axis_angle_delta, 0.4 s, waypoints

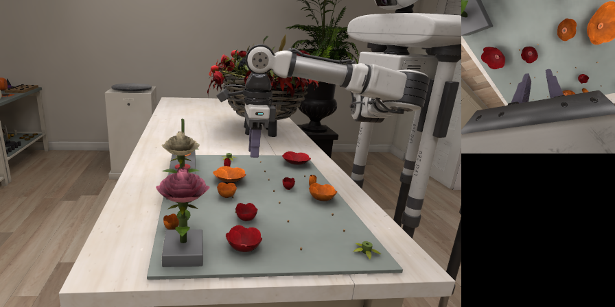R 741 213 1095, 1 0 -100, -25 -97 0, 31. Base. Camera 1053 999 1381, -29 -90 -33, -96 29 4

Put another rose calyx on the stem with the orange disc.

position: -9.3 10.5 -3.8; rotation: 0.07 0.03 -1.00 3.0
base: 0.0 0.0 0.0
